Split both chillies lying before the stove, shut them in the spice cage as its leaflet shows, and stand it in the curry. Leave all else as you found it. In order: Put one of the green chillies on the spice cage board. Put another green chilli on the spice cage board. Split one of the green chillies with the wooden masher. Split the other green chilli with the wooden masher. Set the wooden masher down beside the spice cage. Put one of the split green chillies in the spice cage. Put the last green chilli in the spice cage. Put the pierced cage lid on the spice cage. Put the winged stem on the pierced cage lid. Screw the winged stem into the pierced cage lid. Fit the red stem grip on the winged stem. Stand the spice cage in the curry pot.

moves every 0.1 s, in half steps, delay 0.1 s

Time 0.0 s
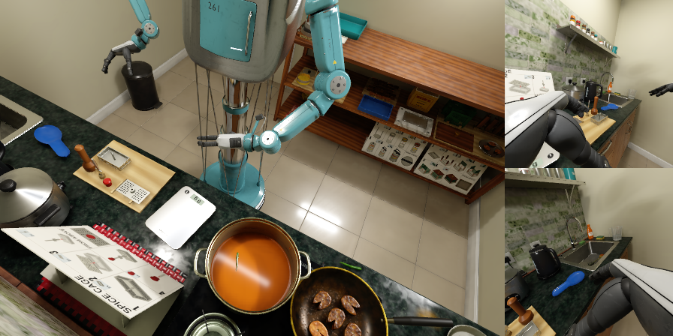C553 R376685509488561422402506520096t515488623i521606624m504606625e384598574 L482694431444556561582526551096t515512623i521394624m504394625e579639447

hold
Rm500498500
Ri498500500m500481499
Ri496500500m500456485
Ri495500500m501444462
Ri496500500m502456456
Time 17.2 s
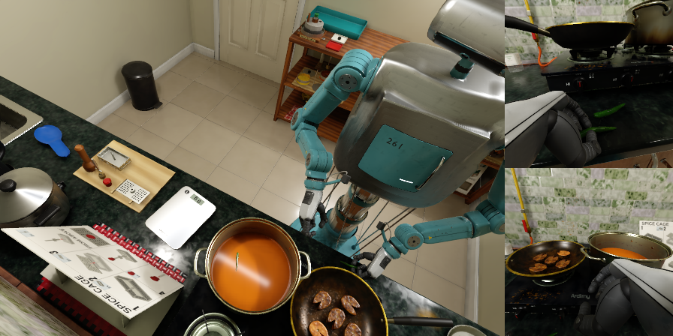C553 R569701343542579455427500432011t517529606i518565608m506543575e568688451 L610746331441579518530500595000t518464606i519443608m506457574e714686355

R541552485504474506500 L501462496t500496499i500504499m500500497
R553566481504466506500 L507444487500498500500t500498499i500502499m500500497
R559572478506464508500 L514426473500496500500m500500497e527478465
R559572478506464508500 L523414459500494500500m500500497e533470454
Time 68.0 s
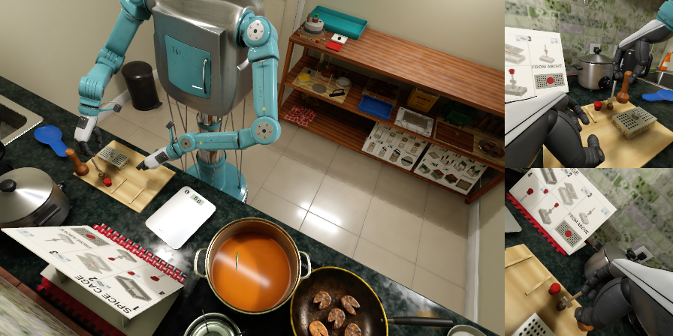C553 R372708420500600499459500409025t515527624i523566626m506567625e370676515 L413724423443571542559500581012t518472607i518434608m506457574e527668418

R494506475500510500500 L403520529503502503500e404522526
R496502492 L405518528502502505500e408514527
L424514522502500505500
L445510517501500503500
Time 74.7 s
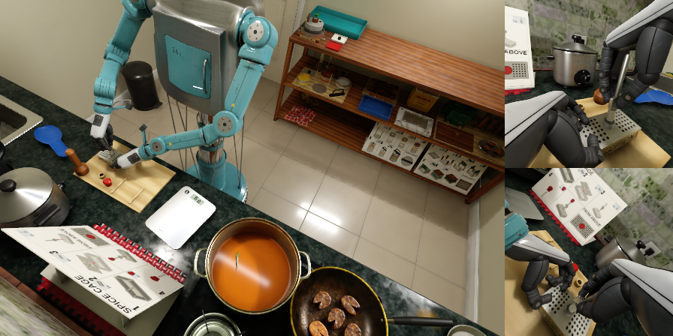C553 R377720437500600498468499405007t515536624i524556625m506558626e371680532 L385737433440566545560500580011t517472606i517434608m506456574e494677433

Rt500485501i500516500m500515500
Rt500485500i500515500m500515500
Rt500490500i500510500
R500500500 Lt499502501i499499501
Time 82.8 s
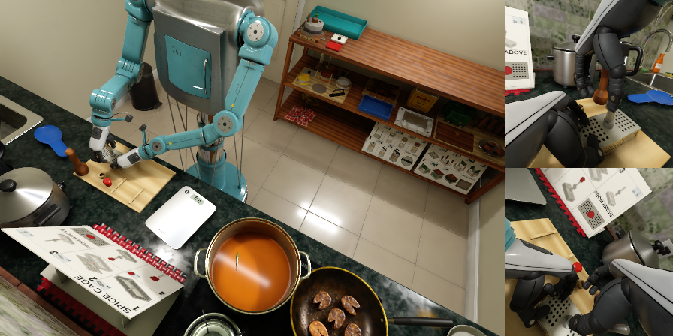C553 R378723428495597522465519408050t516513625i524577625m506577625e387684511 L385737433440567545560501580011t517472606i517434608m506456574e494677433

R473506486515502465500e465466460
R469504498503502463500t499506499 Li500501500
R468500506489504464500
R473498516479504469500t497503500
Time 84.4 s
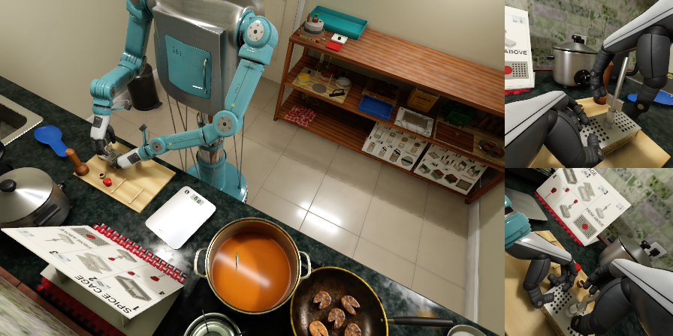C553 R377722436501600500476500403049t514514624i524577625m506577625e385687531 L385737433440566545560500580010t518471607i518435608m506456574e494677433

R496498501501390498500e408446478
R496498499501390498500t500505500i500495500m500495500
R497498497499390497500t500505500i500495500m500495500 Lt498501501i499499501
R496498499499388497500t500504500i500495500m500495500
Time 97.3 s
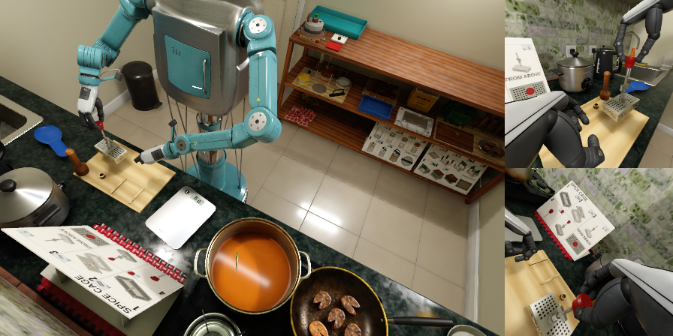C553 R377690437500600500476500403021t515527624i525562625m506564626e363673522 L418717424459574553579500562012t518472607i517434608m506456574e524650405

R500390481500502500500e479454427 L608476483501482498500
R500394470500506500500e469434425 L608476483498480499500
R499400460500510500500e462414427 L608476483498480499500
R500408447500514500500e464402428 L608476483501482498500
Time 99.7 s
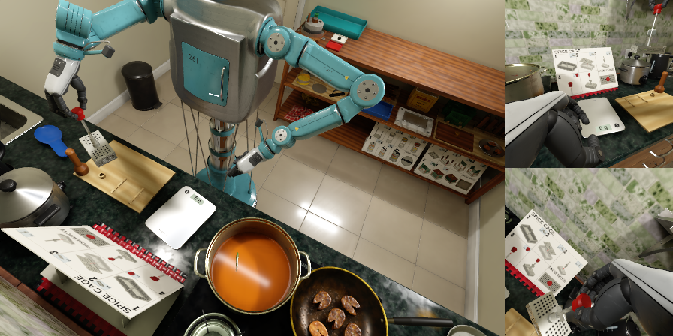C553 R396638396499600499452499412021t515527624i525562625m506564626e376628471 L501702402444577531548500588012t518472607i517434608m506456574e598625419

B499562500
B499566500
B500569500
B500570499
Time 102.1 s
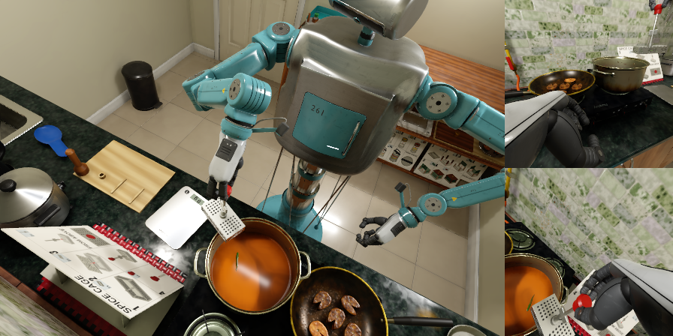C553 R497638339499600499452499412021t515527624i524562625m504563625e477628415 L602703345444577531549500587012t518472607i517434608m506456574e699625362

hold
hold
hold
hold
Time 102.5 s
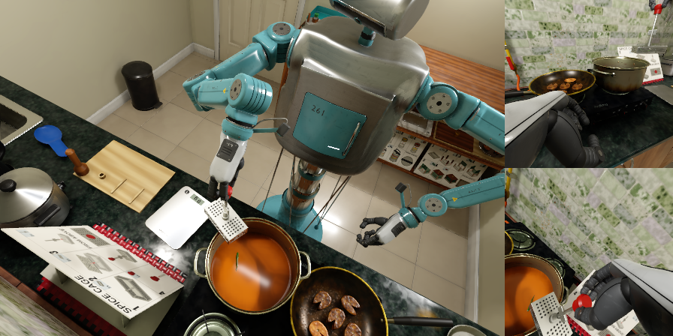C553 R497638339499600499452499412021t515527624i523562625m504563625e478628414 L602703345444577531549500587012t518472607i517434608m506456574e699625362

hold
Rt502533488i498483494
hold
hold
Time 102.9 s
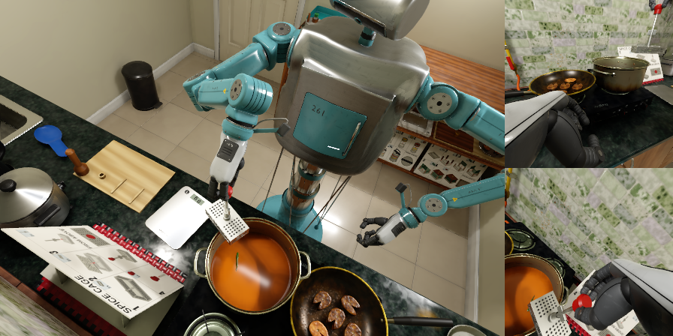C553 R497638339499600499452499412021t515527624i524562625m504563625e478628414 L602703345444577531549500587012t518472607i517434608m506456574e699625362

hold
hold
hold
hold
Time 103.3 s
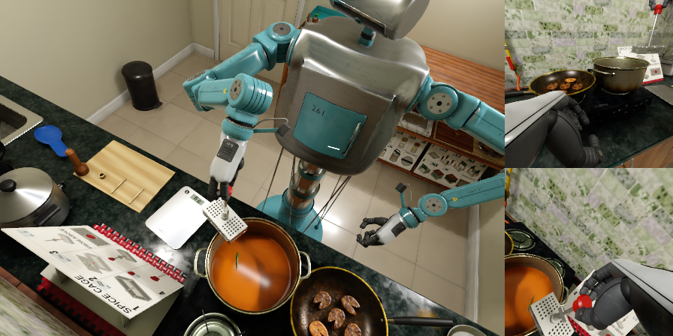C553 R497638339499600499452499412021t513527624i524561625m504563625e478628414 L602703345444577531549500587012t518472607i517434608m506456574e699625362

R522496486500510500500
R542498472500520500500
R561498460500526500500e547474451
R569498454500530500500e552454448
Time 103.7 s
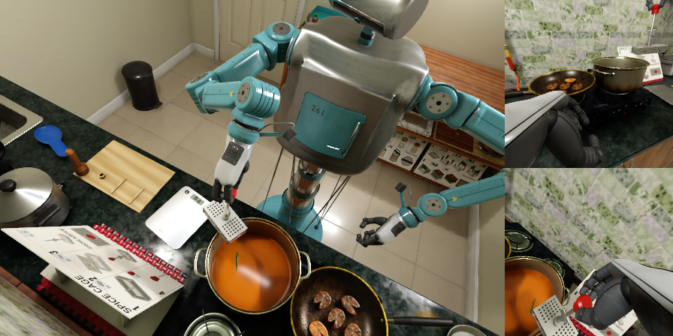C553 R501638336499600499446499416021t513527624i524561625m504563625e481627410 L602703345444577531549500587012t518472607i517434608m506456574e699625362

R571498455500532500500e558442449
R568502456500532500500e566442451
R561514458499528502500e565458461
R553532464499524502500t505533487e557472471
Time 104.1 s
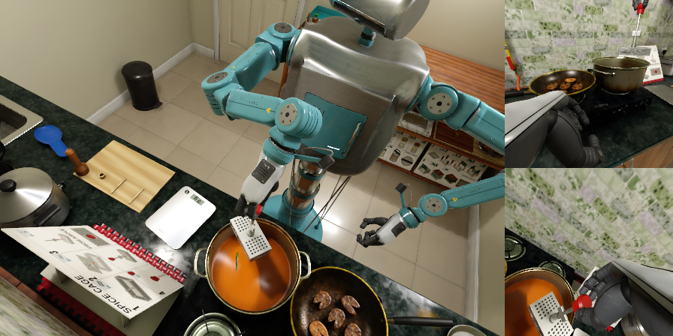C553 R515639327499600500428500430021t513527624i525561625m504563625e494617400 L602703345444577531549500587012t518472607i517434608m506456574e699625362

R533554478500516500500e533496484
R516568491e507522498
R503576499e494540504
R499574502e494542504
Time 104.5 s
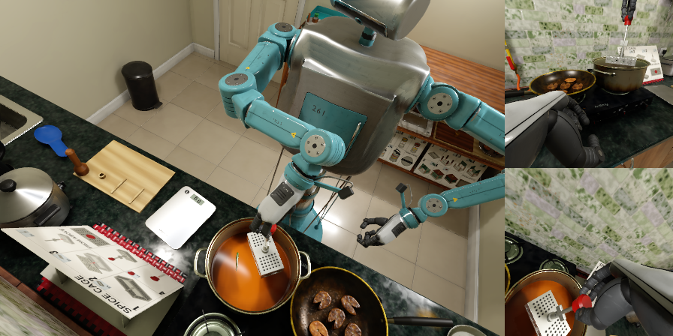C553 R523647321499600500420499440021t513527624i525561625m504563625e502616395 L603703345444577531549500587012t518472607i517434608m506456574e699625362

R499564502e494534504
R502554501e496528505
R502538501e499520504
R500524500e499514504
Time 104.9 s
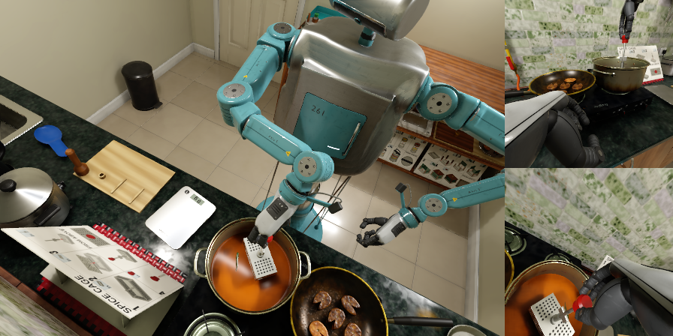C553 R523664322499600500420499439021t513527624i525561625m504563625e501624396 L602703345444577531549500587012t518472607i517434608m506456574e699625362

R499518502e499510502
R499516502e499510502
R500516500e499508502
R502516501e503508499
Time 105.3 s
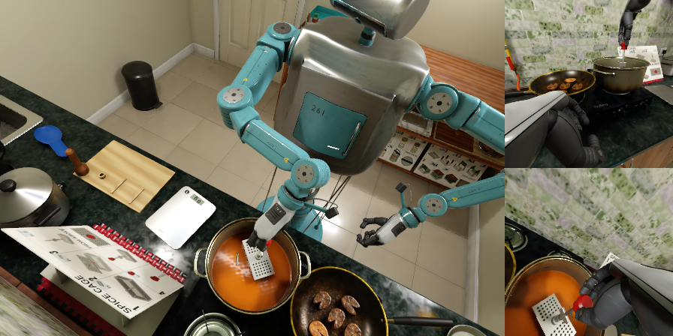C553 R523669322499600500420499439021t513527624i525561625m504563625e501627397 L602703345444577531549500587012t518472607i517434608m506456574e699625362

R500510500e500504500
hold
hold
hold
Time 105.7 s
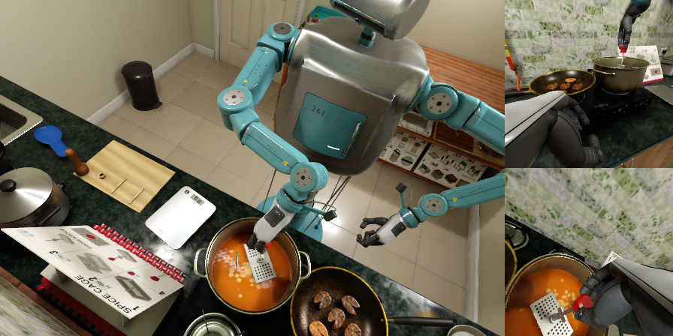C553 R523672322499600500421499439021t513527624i525561625m504563625e501628397 L602703345444577531549500587012t518472607i517434608m506456574e699625362

R502502501
R502504501
hold
R500504500500500500500
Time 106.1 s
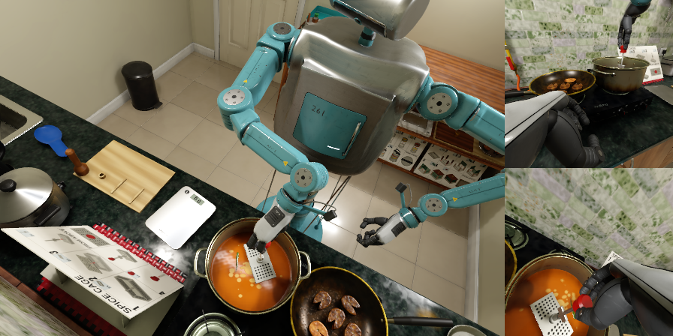C553 R523672322499600500420499439021t513527624i525561625m504563625e501628397 L602702345444577531549500587012t518472607i517434608m506456574e699625362

hold
Rt506533487i496483493
hold
hold
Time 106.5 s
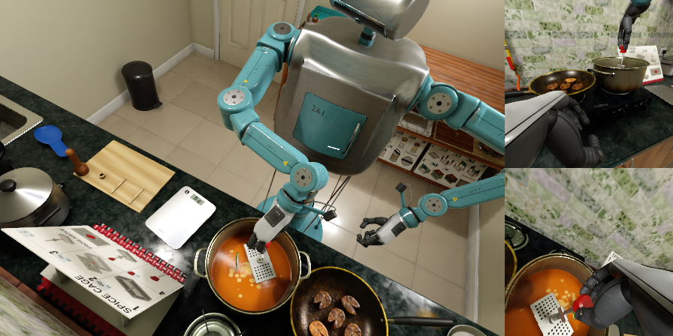C553 R523672322499600500420499439021t513527624i524561625m504563625e501628397 L602703345444577531549500587012t518472607i517434608m506456574e699625362

R500502500t505529490i497486495m501485493
Rt502513497i499494498m501493498
Rt500499500i501500500m500501500
R502500501t500499500i501501500
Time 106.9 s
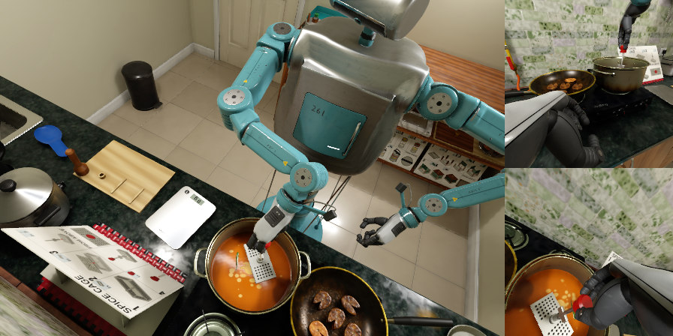C553 R523672321499600500421499439021t513526624i523561625m505563625e501628397 L602703345444577531549500587012t518472607i517434608m506456574e699625362

Rt500499500i500502500m499502500
R500498500t500498500i499502500m500502500
Rt500496500i499505500m500504500
R500492500t501492499i500512499m501510499
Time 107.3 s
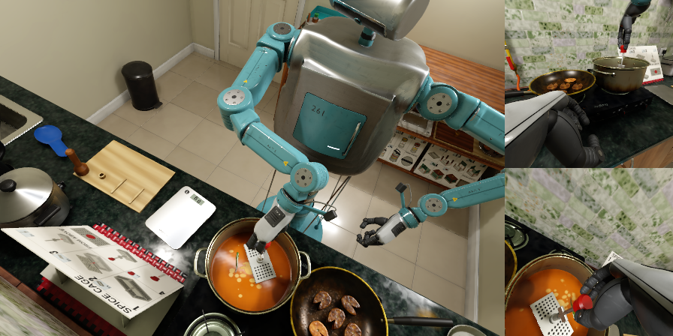C553 R523672321499600500420499439026t513524625i524564626m504566626e501628397 L602703345444577531549500587012t518472607i517434608m506456574e699625362

R499474502t502493500i500513500m502510500
R498456506498500499500i500509500m502507500
R491450525491500501500t501499500i500503500
R483452547482498502500t501500500
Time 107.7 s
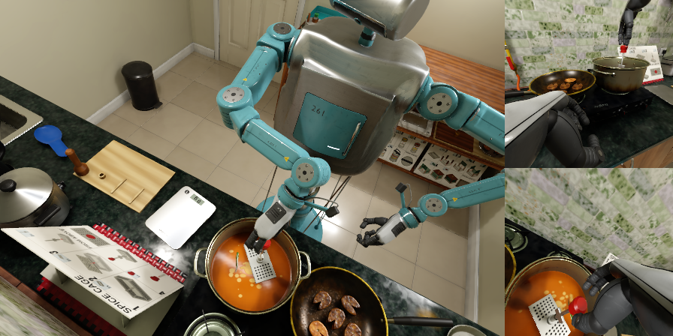C553 R523668322499600500421499439043t514517624i524575625m505575625e500626397 L602703345444577531549500587012t518472607i517434608m506456574e699625362

R473464571473496503500
R466478590468496501500e406514575
R465484600463494502500e408514586
R465484600463494502500e416514593
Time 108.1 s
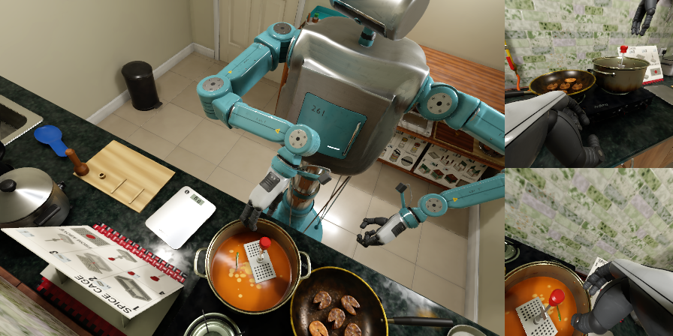C553 R518659335498598481422486439045t515517624i524576625m506576626e484626407 L602702345444577531549500587012t518472607i517434608m506456574e699625362

R465486598465496503500e428516596
R467486594467496503500e438512597
R472490579471496503500
R479494558478496501500
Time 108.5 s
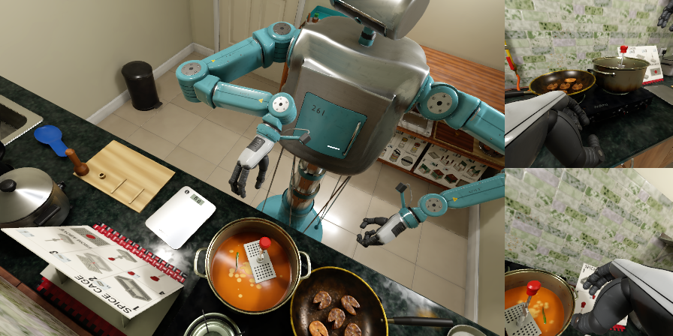C553 R511655354497589455425469442045t515517624i524576625m506576626e468629427 L602703345444577531549500587012t518472607i517434608m506456574e699625362

R489496530489498500500
hold
hold
hold
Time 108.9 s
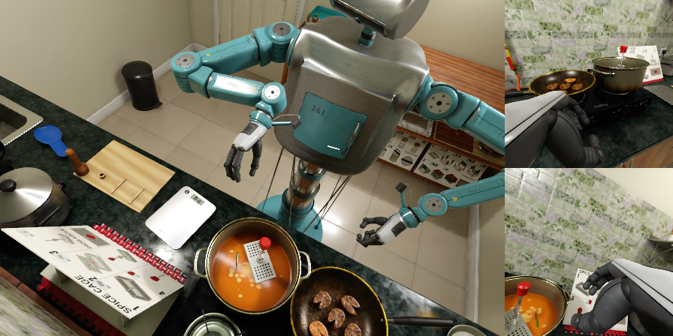C553 R508653362497584446426462444045t515517624i524576625m506576626e464630437 L602702345444577531549500587012t518472607i517434608m506456574e699625362

hold
hold
hold
hold
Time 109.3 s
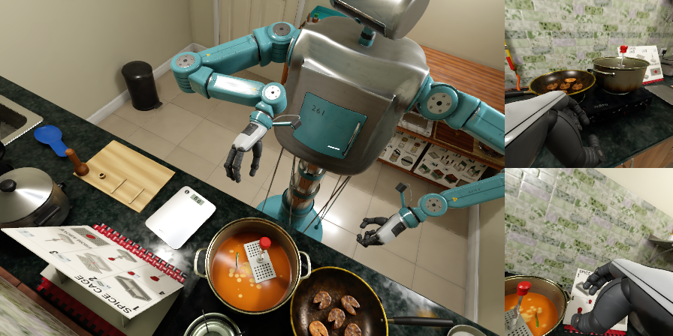C553 R508654362497585447426463444045t515517624i524576625m506576626e464630437 L602703345444577531549500587012t518472607i517434608m506456574e699625362

hold
hold
hold
hold
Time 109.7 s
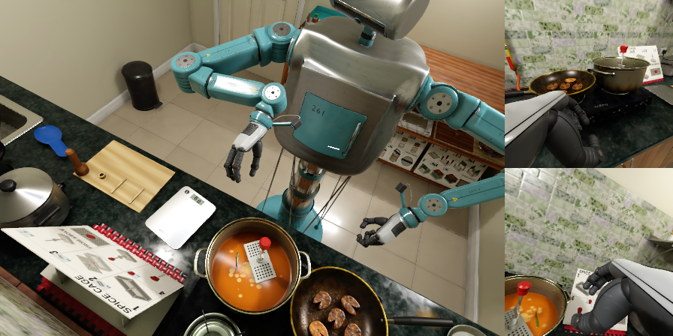C553 R508654362497585447426463444045t515517624i524576625m506576626e464630437 L602703345444577531549500587012t518472607i517434608m506456574e699625362

hold
hold
hold
hold
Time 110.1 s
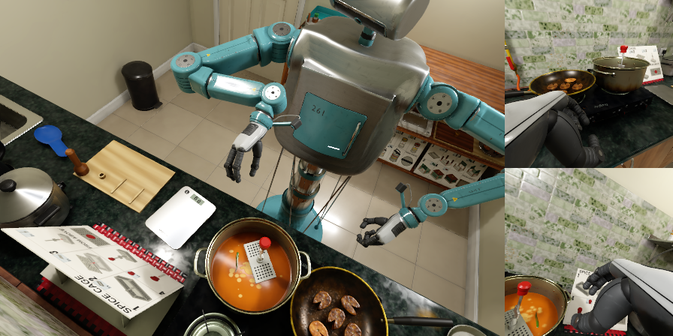C553 R508654362497585447426463444045t515517624i524576625m506576626e464630437 L602703345444577531549500587012t518472607i517434608m506456574e699625362

hold
hold
hold
hold
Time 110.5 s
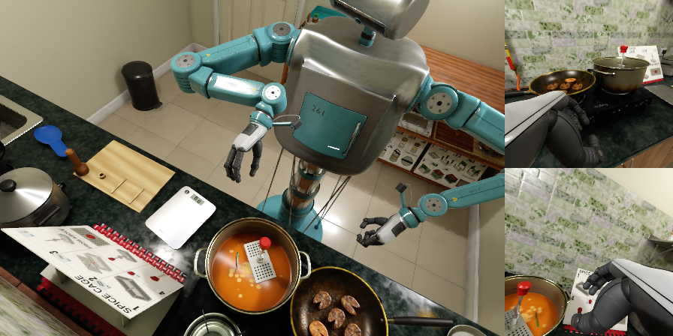C553 R508654362497585447426463444045t515517624i524576625m506576626e464630437 L602703345444577531549500587012t518472607i517434608m506456574e699625362

done
